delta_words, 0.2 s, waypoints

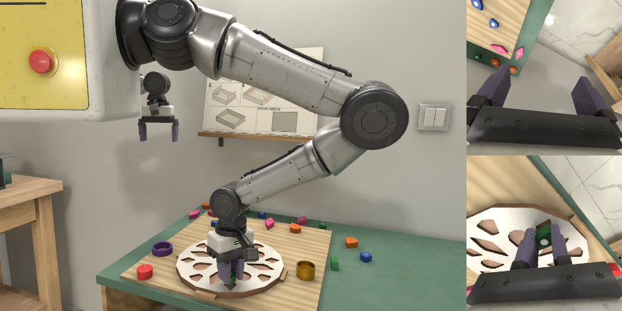R -2 388 643, 0 100 0, -83 0 -56, 22. L -243 124 1010, 0 100 0, -100 0 6, 94. Base. Camera 1290, 0 18 98, 100 -1 0

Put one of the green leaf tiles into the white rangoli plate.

R right 1 down 5 near 1 close 22 L right 0 B500500500
